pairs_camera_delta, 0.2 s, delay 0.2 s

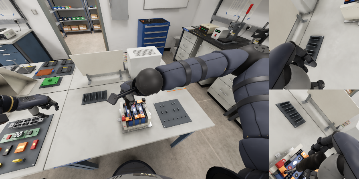R -30 51 455, 0 67 74, -53 -63 57, 26, tips 15 24 124, 24 66 125, 6 65 125, -10 42 56, -22 42 51. L -418 114 480, 0 67 74, -53 63 -57, 19, tips 15 -23 125, 16 -70 125, 6 -43 74, -10 -40 66, -21 -39 59. Base. Camera 675, 0 -67 -74

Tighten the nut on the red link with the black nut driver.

R: position x=-1 y=+0 z=+0 rotation rx=+0.0 ry=+35.2 rz=+38.5 grip=-15 thumb thumb_x=+2 thumb_y=+17 thumb_z=-4 index index_x=-1 index_y=-7 index_z=-2 middle middle_x=+0 middle_y=-9 middle_z=-3 ring ring_x=+0 ring_y=+0 ring_z=+0 little little_x=+1 little_y=-1 little_z=+0 | L: position x=-1 y=+0 z=+0 grip=-1 thumb thumb_x=+0 thumb_y=+0 thumb_z=+0 index index_x=+0 index_y=+0 index_z=+0 middle middle_x=+0 middle_y=-1 middle_z=+0 ring ring_x=+0 ring_y=+0 ring_z=+0 little little_x=+0 little_y=+0 little_z=+0 | base forward=+0 left=+0 turn_left=+0.0
